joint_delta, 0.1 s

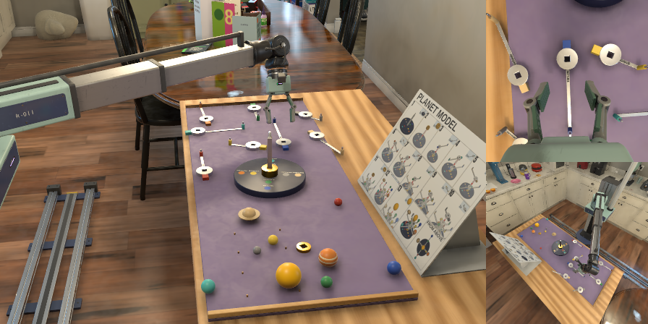R joints -25 91 235 286 -25 -103 113, 938 308 67, -1 -47 -88, -100 2 0, 63. Torso joints 612. Camera 594 -1371 819, 12 88 -47, 99 -14 -2

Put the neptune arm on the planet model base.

R513501495494498505488500
